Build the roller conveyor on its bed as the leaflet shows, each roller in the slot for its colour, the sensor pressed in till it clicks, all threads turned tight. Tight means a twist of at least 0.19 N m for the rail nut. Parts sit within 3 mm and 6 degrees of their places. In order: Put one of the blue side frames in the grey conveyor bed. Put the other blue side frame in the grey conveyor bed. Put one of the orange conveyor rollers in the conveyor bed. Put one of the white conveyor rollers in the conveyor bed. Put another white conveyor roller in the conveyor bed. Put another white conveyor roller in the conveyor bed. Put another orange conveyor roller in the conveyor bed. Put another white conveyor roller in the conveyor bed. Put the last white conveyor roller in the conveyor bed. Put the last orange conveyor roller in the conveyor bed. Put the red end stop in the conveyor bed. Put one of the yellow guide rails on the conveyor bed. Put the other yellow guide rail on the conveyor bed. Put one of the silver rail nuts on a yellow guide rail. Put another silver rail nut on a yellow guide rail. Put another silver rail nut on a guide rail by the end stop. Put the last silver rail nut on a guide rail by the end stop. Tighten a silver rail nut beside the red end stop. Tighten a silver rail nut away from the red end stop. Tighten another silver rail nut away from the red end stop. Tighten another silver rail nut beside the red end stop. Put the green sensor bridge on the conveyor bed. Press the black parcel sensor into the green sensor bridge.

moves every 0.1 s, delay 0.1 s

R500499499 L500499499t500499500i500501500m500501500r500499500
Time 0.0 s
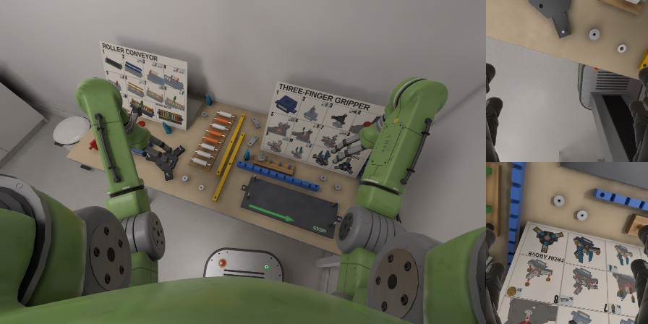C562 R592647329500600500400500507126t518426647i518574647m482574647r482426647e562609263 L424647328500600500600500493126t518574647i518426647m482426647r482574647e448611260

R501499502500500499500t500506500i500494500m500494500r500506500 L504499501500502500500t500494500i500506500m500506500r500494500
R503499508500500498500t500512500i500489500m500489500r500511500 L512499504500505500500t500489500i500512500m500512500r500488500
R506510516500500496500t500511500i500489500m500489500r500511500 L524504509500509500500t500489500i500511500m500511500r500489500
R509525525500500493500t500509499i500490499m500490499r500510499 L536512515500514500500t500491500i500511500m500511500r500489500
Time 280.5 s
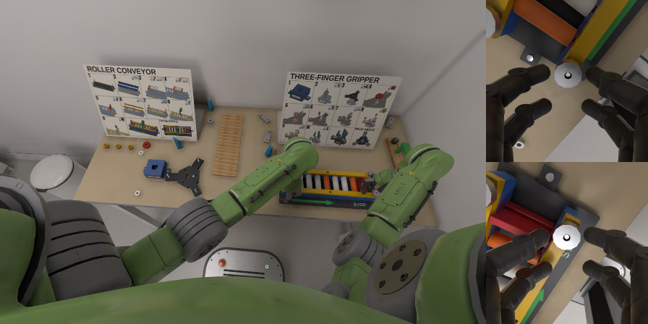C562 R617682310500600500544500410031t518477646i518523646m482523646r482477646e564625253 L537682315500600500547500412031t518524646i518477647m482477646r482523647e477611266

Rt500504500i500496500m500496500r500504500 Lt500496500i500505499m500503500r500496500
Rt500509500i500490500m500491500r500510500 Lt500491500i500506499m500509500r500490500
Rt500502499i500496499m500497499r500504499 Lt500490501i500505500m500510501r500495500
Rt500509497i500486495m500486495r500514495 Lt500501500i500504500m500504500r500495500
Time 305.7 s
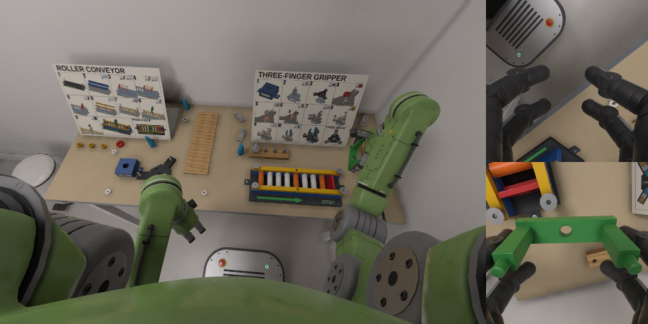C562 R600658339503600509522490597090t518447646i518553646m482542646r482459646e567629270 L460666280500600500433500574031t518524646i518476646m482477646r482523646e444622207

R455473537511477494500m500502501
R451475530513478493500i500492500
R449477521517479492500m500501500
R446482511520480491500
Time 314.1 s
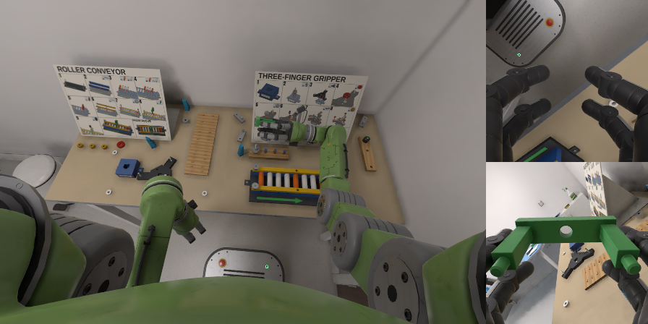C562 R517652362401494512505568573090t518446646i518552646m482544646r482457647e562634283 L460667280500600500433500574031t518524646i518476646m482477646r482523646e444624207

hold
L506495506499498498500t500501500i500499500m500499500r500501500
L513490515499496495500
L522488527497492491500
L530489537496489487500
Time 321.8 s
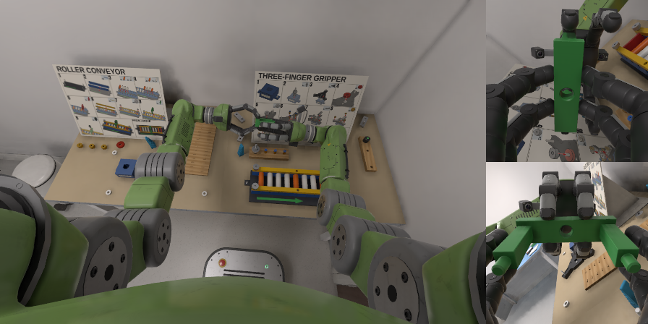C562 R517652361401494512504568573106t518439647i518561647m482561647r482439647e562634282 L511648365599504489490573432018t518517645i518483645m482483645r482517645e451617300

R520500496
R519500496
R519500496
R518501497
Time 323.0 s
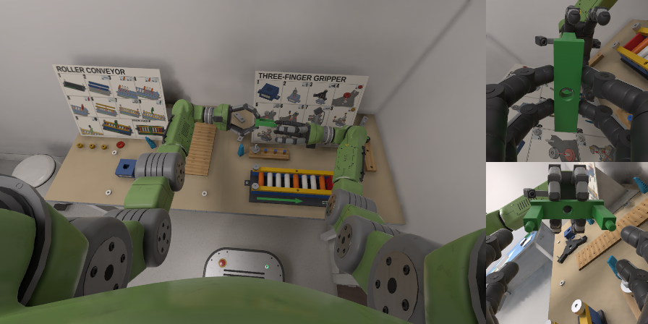C562 R532653357401504511511565575094t518445647i518555647m482556647r482443647e567633281 L511648365599504489490572432018t518517645i518483645m482483645r482517645e451617300

R517518473506496469500t500506500i500488500m500489500r500511500
R512521473506494467500t500504500i500488500m500488500r500511500
R502521475506492467500t500505500i500488500m500488500r500511500
R491519476505490468500t500507500i500488500m500488500r500511500
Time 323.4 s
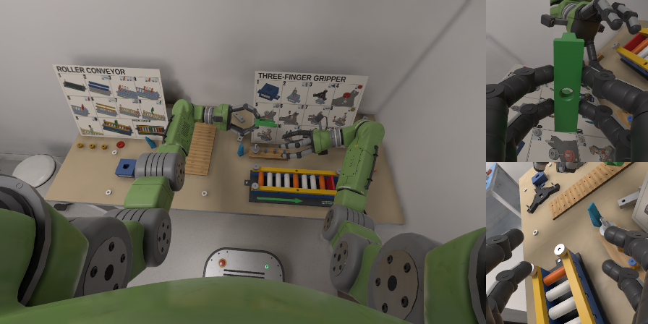C562 R539662347411546508532548581071t518453647i518540646m482541647r482457647e565637272 L511648365599504489490573432018t518517645i518483645m482483645r482517645e451617300

R482515473504488468500t500508500i500488500m500488500r500512500
R477512469503488468500t500509500i500490500m500488500r500512500e477509482 Le500498502
R480507464503488472500t500512500i500495500m500495500r500506500
R485504459503488476500t500512500i500496500m500496500r500506500
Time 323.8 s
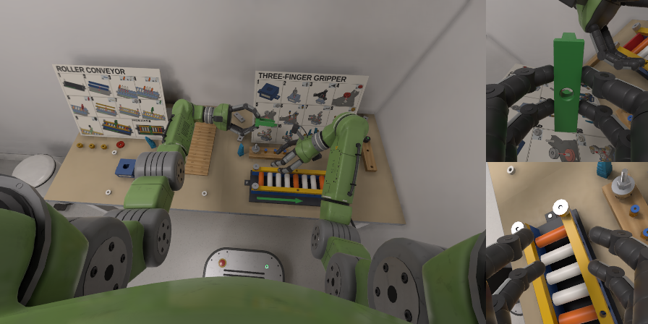C562 R533669335440580500536527589047t518464647i518527647m482527647r482471647e557640263 L511648365599504489490573432018t518517645i518483645m482483645r482517645e451616300

R494500452503489478500t500501500i500496499m500496499r500505499
R502498447502490480500t500501500i500499500m500498500r500503500
R510496441502490482500t500502500i500499500m500498500r500503500
R514495439502490484500t500511498i500489497m500489497r500512497
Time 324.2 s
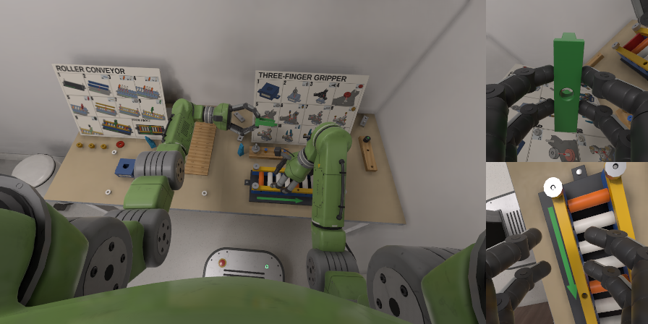C562 R533668315468595498529512595038t518470647i518524646m482524647r482475647e552638247 L511648365599504489490573432018t518517645i518483645m482483645r482517645e451616300

R518495438501491486500t500502500i500500501m500501500r500499500
R521495439501492486500t500501501i500503501m500503501e503481438
R522495441501493487500t500499501r500494501e504480439
R522495445501494489500
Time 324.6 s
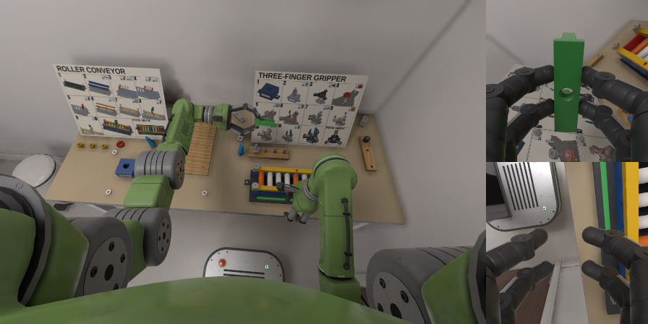C562 R542667291489599500519502598032t518475647i518523647m482523647r482477647e552632222 L511648366599504489490573432018t518517645i518483645m482483645r482517645e451617301

R518496455500495492500m500501500
R513497467499496494500
R508499481499497496500
R503501492
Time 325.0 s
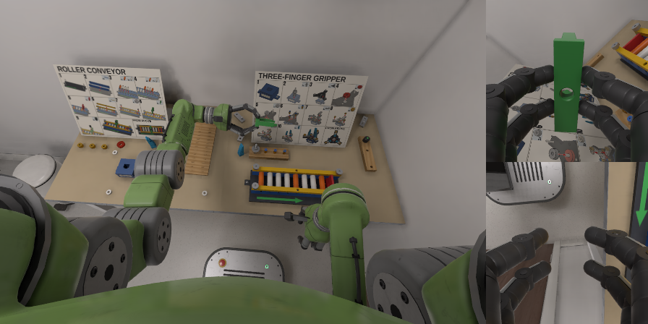C562 R549665275500600501513499599033t518476647i518524647m482524647r482476647e553628203 L511648366599504489490573432018t518517645i518483645m482483645r482517645e451616302

hold
hold
hold
hold
R500500498
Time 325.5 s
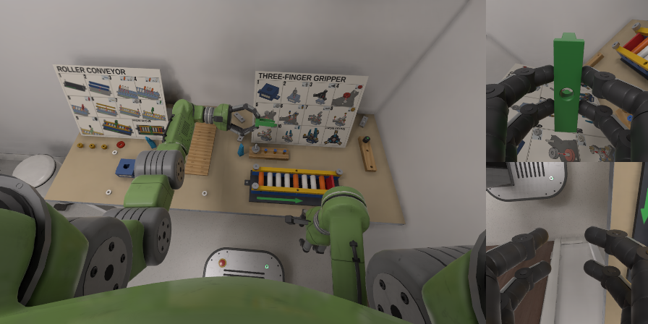C562 R549665274500600500512500599033t518476647i518524647m482525647r482476647e554627201 L511648366599504489490572432018t518517645i518483645m482483645r482517645e451616301

R500501498
hold
hold
hold
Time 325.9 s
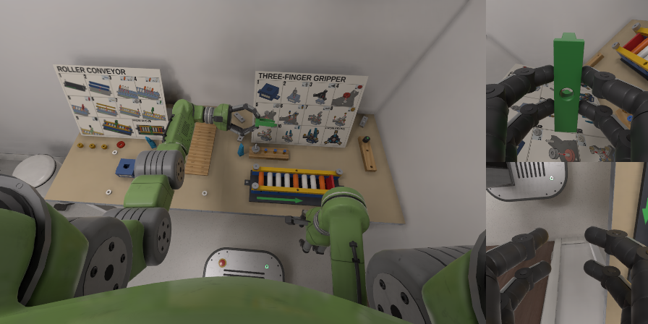C562 R550665273500600500512500599033t518476647i518524647m482525647r482476647e554627200 L511648366599504489490573432018t518517645i518483645m482483645r482517645e451616301

L500489499
L500479497501500501500
L500478492503500504500
L500484483506500509500
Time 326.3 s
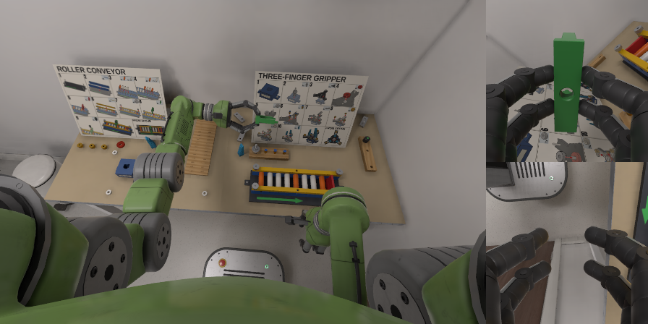C562 R550665273500600500512500599033t518476647i518524647m482525647r482476647e554627200 L512643365599505490489573433018t518517645i518483645m482483645r482517645e451616299

L500491470511502517500
L500497459515504524500e504508454
L500503452517505529500
L500506449518507531500
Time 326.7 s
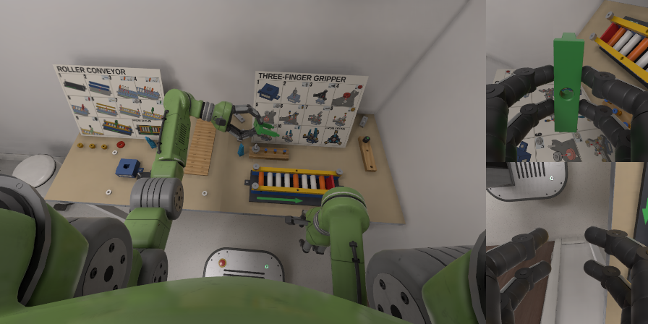C562 R550665273500600500512500599033t518476647i518524647m482525647r482476647e554627200 L511641352594534491466577446018t518517645i518483645m482483645r482517645e453618284

L501506450516509531500
L501507453514510529500
L500506462511509524500
L500505472508508518500
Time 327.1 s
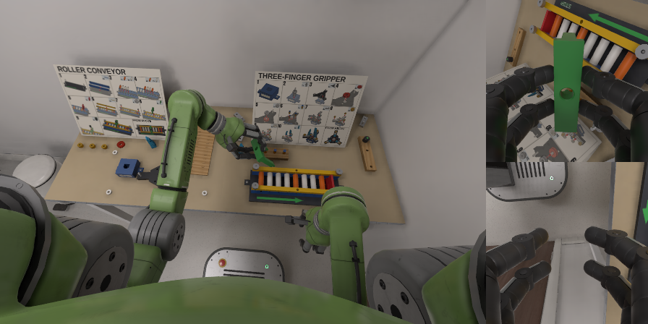C562 R549665274500600500512500599033t518476647i518524647m482525647r482476647e553627201 L511645333569572494431564468018t518517645i518483645m482483645r482517645e455619265

L500503485503505510500
hold
hold
hold
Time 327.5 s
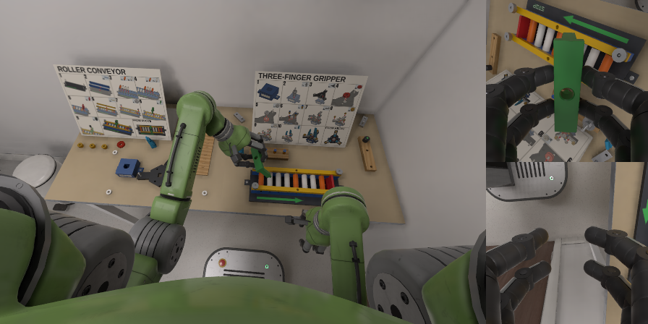C562 R549665274500600500512500599033t518476647i518524647m482525647r482476647e554627201 L511646328560580494421556475018t518517645i518483645m482483645r482517645e456618260

hold
hold
hold
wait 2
B501497500
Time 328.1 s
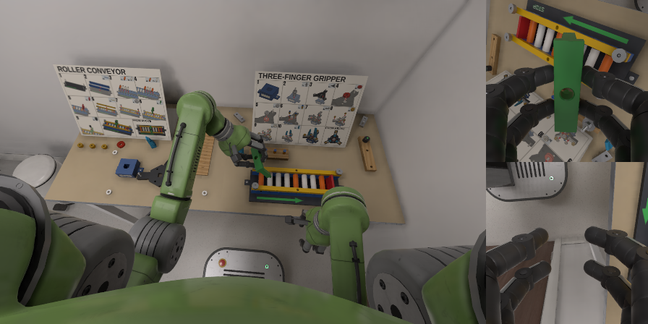C562 R549665274500600500512500599033t518476647i518524647m482525647r482476647e554627201 L511646328560580493421556475018t518517645i518483645m482483645r482517645e456618260

B506487500
B513474500
B520461500
L508502503500500501500 B525452499
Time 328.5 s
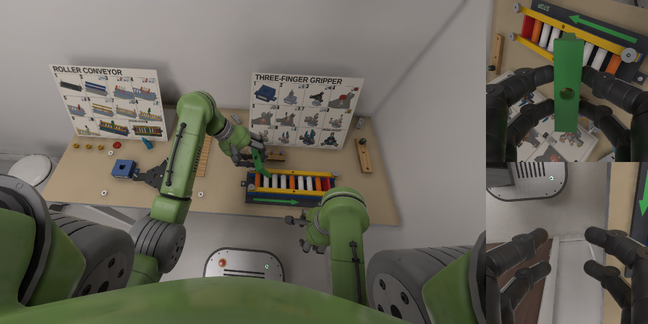C562 R551665274501600501512499599033t518476647i518524647m482525647r482476647e555627201 L512646328560580494422557475018t518517645i518483645m482483645r482517645e457618261

B528446499
B527446499
B525451500
B521459500
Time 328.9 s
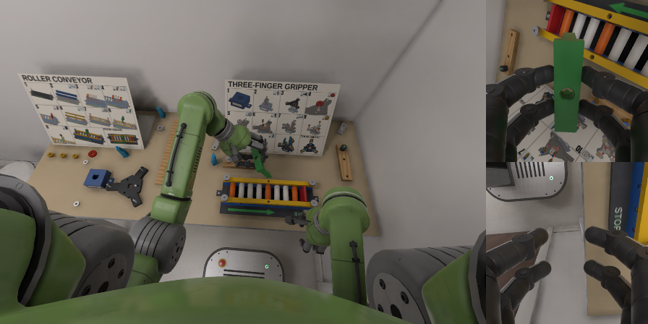C562 R549666273500600500512500599033t518476647i518524647m482525647r482476647e549627199 L510647327559580494421556475018t518517645i518483645m482483645r482517645e452618258

B515471500
B508484500
hold
hold
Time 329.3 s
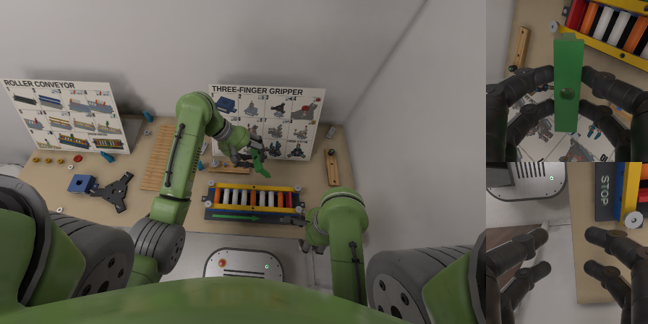C562 R548665273500600500512500599033t518476647i518524647m482525647r482476647e552627200 L509647327559580494421556475018t518517645i518483645m482483645r482517645e454618258

hold
hold
hold
hold
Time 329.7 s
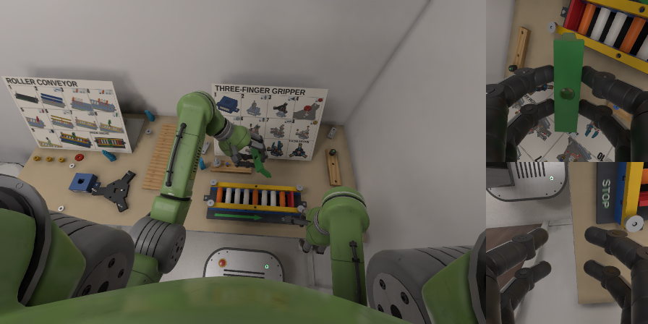C562 R550665274501600500512500599033t518476647i518524647m482525647r482476647e555627201 L511647328560580494422557475018t518517645i518483645m482483645r482517645e457618260

hold
hold
hold
L499505493502502506500
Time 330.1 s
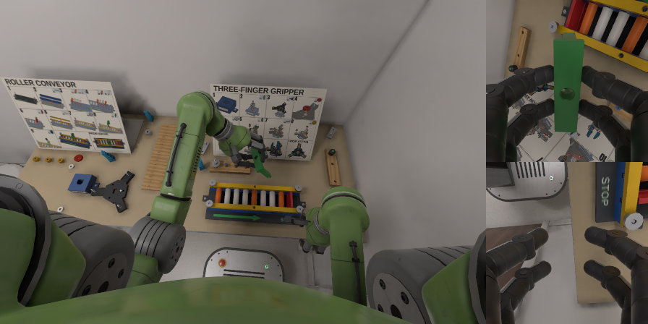C562 R549665274500600500512500599033t518476647i518524647m482525647r482476647e553627201 L511647328560580494421556475018t518517645i518483645m482483645r482517645e456618260

L500511486505505513500
L503518477507509521500
L504523471508512527500
L504526469508514530500
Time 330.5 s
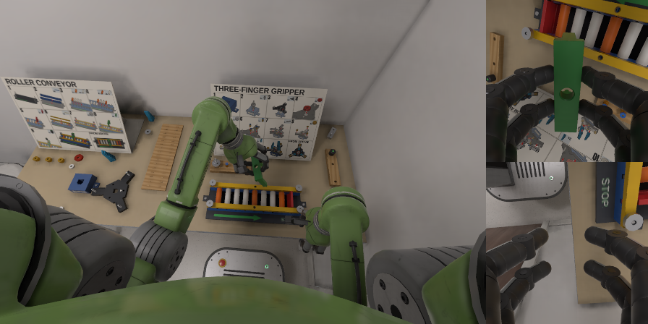C562 R550665274500600500512500599033t518476647i518524647m482525647r482476647e554627201 L511653321540592495409539486018t518517645i518483645m482483645r482517645e457619257

L503527470507513529500
L501526477505510522500
L500524485502507514500
L500514493500503507500
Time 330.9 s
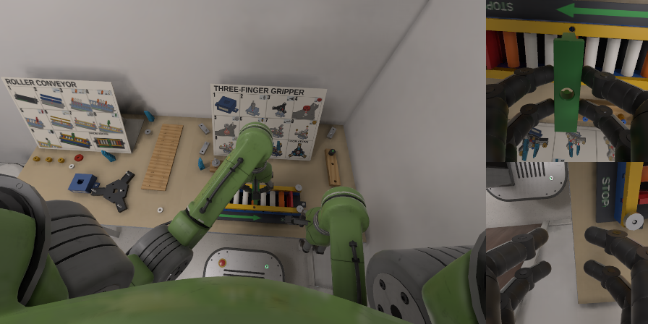C562 R549665274500600500512500599033t518476647i518524647m482525647r482476647e553627201 L511664310504600500400504504018t518517645i518483645m482483645r482517645e459620254

L499505498500501502500
hold
hold
L501503500499499499500
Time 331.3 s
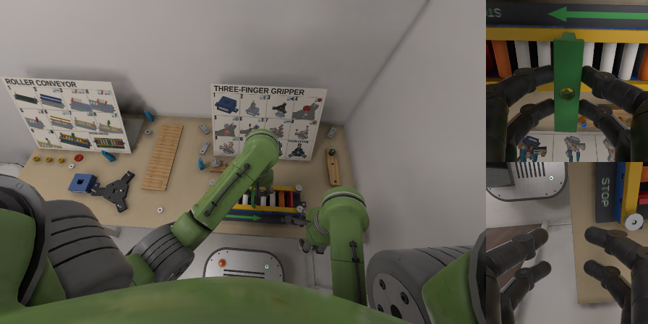C562 R549665274500600500512500599033t518476647i518524647m482525647r482476647e553627201 L511667309500600500400500506018t518517645i518483645m482483645r482517645e460621254

L501507501
L500509501499500499500
L500508500
L500508500
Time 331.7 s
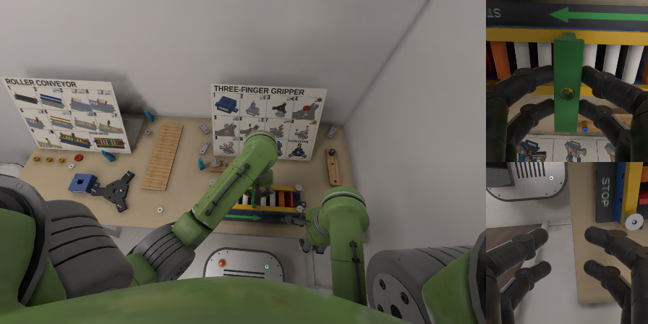C562 R549665274500600500512500599033t518476647i518524647m482525647r482476647e553627201 L511669310501600499400501505018t518517645i518483645m482483645r482517645e460622254

L499508499
hold
hold
hold
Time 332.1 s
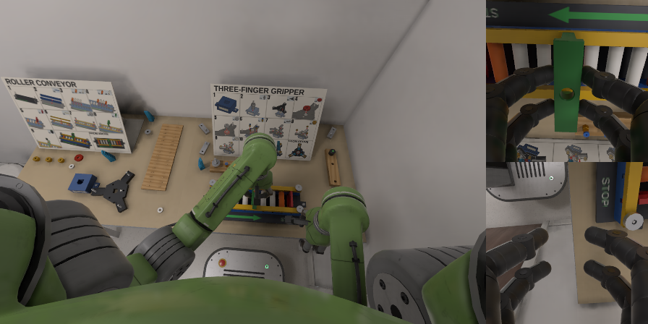C562 R549665274500600500512500599033t518476647i518524647m482525647r482476647e553627201 L511672310501600499400501505018t518517645i518483645m482483645r482517645e460623254

R499496508500495500500 Lt500492497i500511496m500512496r500488496
R498493518500490500500 Lt500501500i500501500m500501500r500499500
R498495531500482500500 Li500499500m500499500r500501500
R498499542500475500500e497503543 Lt500501500i500499500m500499500r500501500e500501500
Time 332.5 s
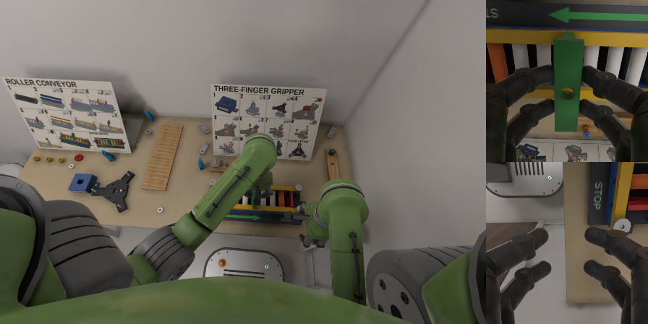C562 R549664279500600500502500600033t518476647i518524647m482525647r482476647e553627205 L511672310501600499400501505021t518519646i518482646m482482646r482519646e460623254

R499501549500470500500 Lt500501500i500498500m500498500r500501500
R500503550500467500500 L500500500t500502500i500498500m500498500r500502500
R501505548501466500500 Lt500502500i500498500m500498500
R503505547501466500500 L500498500t500502500i500498500m500498500r500503500
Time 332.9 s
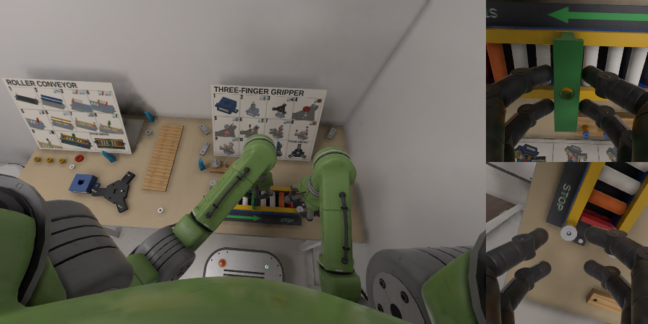C562 R549666299500600499459501591033t518476647i518524647m482525647r482475647e552630225 L511673309501600499400501505025t518521646i518480646m482479646r482520646e460624254

R506505544501465500500 L500490500t500502500i500498500m500497500r500503500
R509505540501464500500 L499481499500499500500t500502500i500497500
R512506537501464500500 L495476496500498500500t500502501i500498501m500498501
R516506534501464500500 L488477491500495500500i500498501
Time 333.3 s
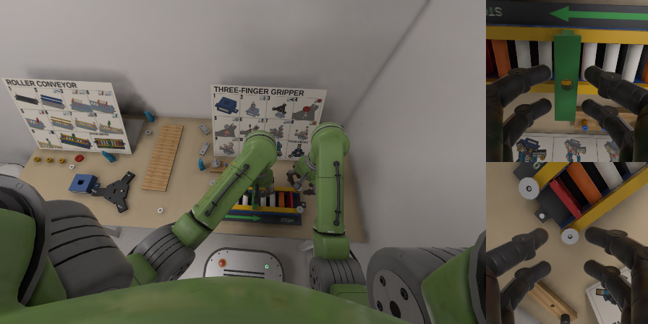C562 R552668317500600499420501560033t518476647i518524647m482525647r482475647e551633243 L511668309501600499400501505030t518523646i518477646m482477646r482523646e460622254

R518506530501463500500 L473483483500490500500r500501500
R520506527501463500500 L459489476500485501500e473497469
R523506526501463500500e503505516 L448496470500482501500e468502460
R525506525501464500500e503499511 L444501467499480501500e468502454
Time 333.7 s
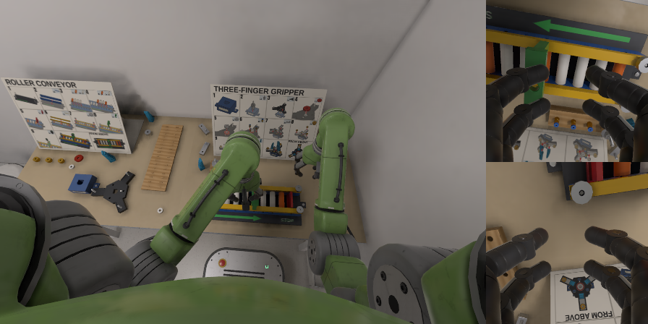C562 R559670330500600499401500511033t518476647i518524647m482525647r482475647e553635257 L498661302502600500401502488033t518524647i518475647m482476647r482524646e453618245

R527505526501464500500e509487522 L443504466499479501500e473505451
R529506527501463500500e506490514 L443507467499479501500e480510449
R530506529501464499500 L445509468499479502500
R530507530501464499500 L449509470499481502500
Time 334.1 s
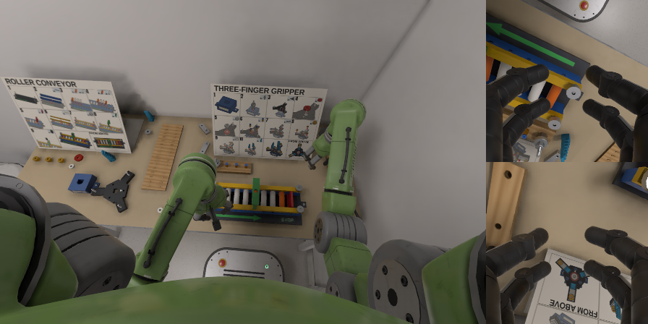C562 R571673341499600499409499459033t518476647i518524647m482525647r482475647e557630267 L475662289502600501408502460033t518524647i518475647m482476647r482524646e442620225

R530506531501464500500 L459506475499485502500
R531508531501465500500 L470505482500489501500
R530509530502467499500 L484503490500494501500
R527510528502470499500
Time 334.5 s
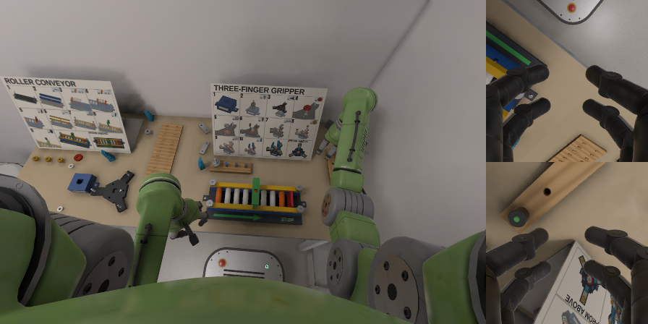C562 R583676355499600498440498420033t518476647i518524647m482525647r482475647e563628281 L460664280501600501418502443033t518524647i518475647m482476647r482524646e444622207

R521512522502476499500
R514512516502483499500 Le498508505
R507508507e503499504 L499500498e499509504
R503502502501497499500
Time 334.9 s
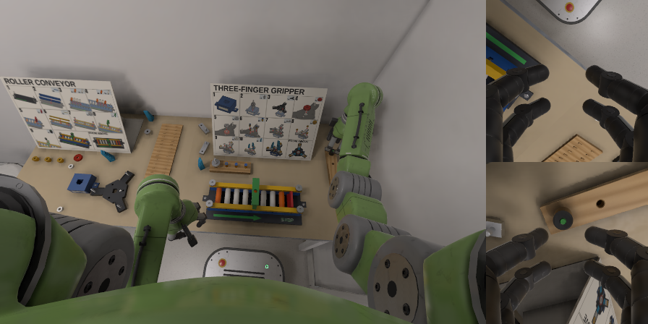C562 R591681363499600499467499406033t518476647i518524647m482525647r482475647e567624290 L459664279500600501418501442033t518524647i518475647m482476647r482524646e445622206

hold
hold
hold
hold
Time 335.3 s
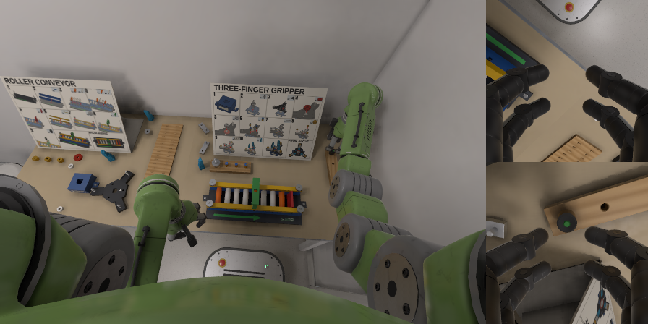C562 R591681364500600500468500405033t518476647i518524647m482525647r482475647e568624291 L459664279500600501418501442033t518524647i518475647m482476647r482524646e445624206

R499499500
hold
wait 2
R499511499501501500500
R499523499
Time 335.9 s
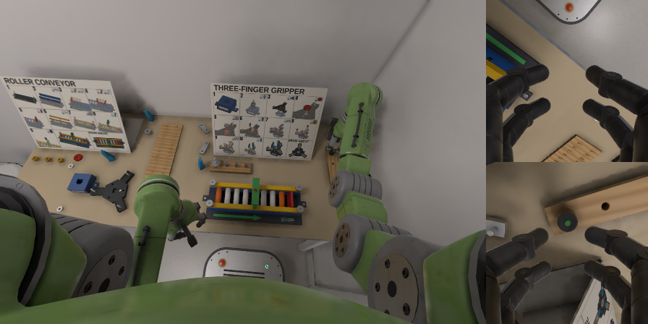C562 R591681364500600500468500405033t518476647i518524647m482525647r482475647e568624291 L459664279500600500418501442033t518524647i518475647m482476647r482524646e445624206

R499527498
R500522499
R500513499
hold
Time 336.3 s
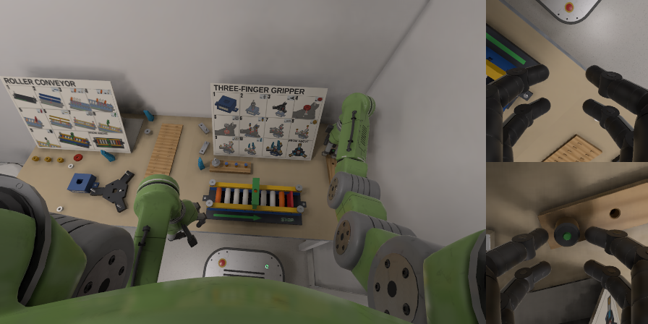C562 R591691364500600500467500405033t518476647i518524647m482525647r482475647e568625290 L459664279500600500418501442033t518524647i518475647m482476647r482524646e445624206

hold
R499499499
hold
hold
Rt500506500i500494500m500494500r500506500
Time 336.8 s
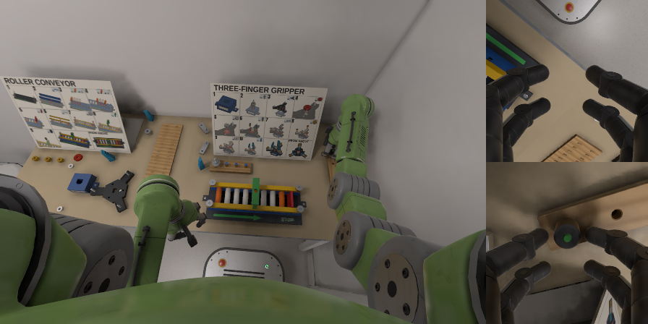C562 R591692364500600500467500405033t518476647i518524647m482525647r482475647e568626290 L459664279500600500418501442033t518524647i518475647m482476647r482524646e445624206

Rt500512500i500489500m500488500r500511500
Rt500511500i500488500m500488500r500512500
Rt500507497i500490496m500490496r500510496
Rt500516492i500475488m500480489r500520490
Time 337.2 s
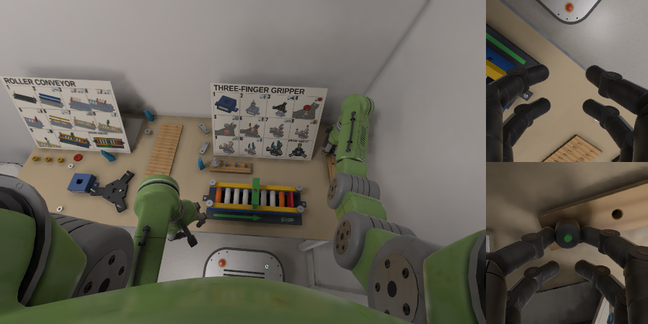C562 R591692364500600500467500405020t518483648i518519648m482514647r482486647e567626290 L459664279500600500418501442033t518524647i518475647m482476647r482524646e445624206

Rt500524486i500464479m500472482r500528482
R500494499t500525486i500464479
R500484499t500525486i500463478m500478486r500522486
R497475496
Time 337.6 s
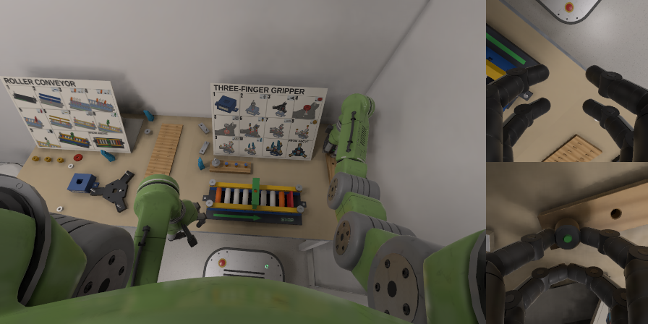C562 R591690364500600500467500405017t518484646i518518646m482505641r482495641e567626290 L459664279500600500418501442033t518524647i518475647m482476647r482524646e445624206

R492470492
R483470483
R471471471
R460474462
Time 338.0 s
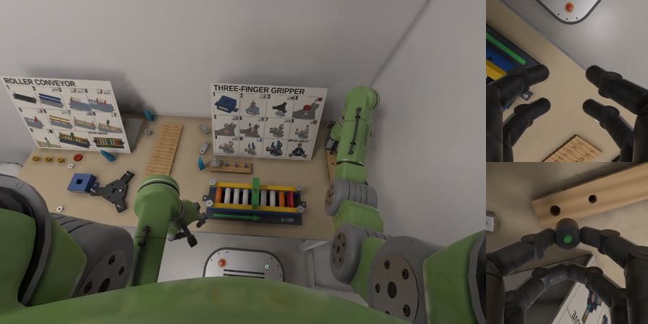C562 R586678359500600501467501406017t518484646i518518646m482505641r482495641e565626286 L459664279500600500418501442033t518524647i518475647m482476647r482524646e445624206

R454477457
R451482457
R448485459
R445487463498499501500
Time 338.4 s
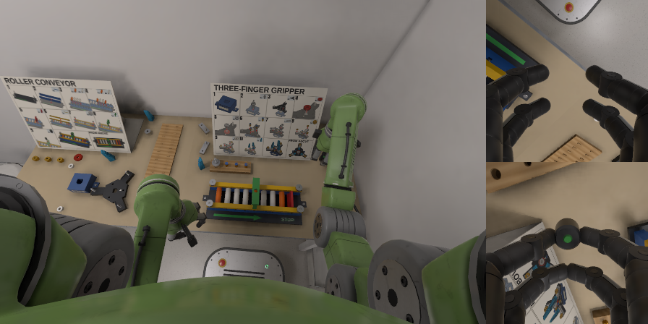C562 R568669342501600502467502406017t518484645i518518646m482505641r482495641e557631270 L459664279500600500418501442033t518524647i518475647m482476647r482524646e445624207

R443488466
R440489469
R439489472
R438489473
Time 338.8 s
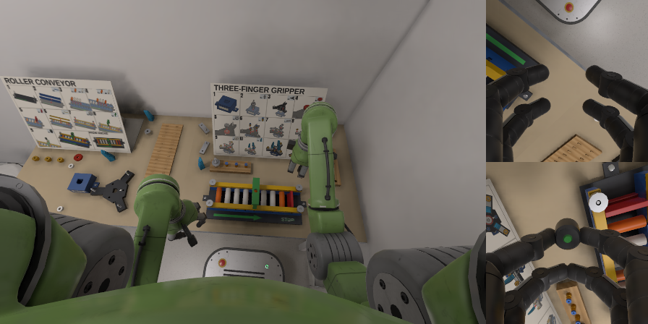C562 R544664328501600501468502405017t518484645i518518646m482505641r482495641e550628256 L459664279500600500418501442033t518524647i518475647m482476647r482524646e445624207

R438489473
R441490473
R445491474
R454496478e496477493 Le500501500
